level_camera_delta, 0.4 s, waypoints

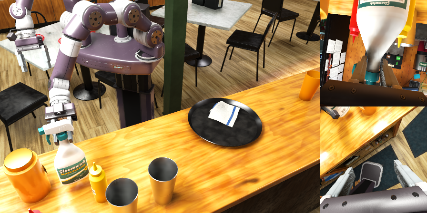R -523 540 943, 15 92 -37, -99 14 -5, 94. L -312 597 577, 26 34 -90, 96 -1 27, 33. Camera 1802, 0 62 78, 100 0 0

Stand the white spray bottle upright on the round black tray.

R500500500 L533498514499500500467
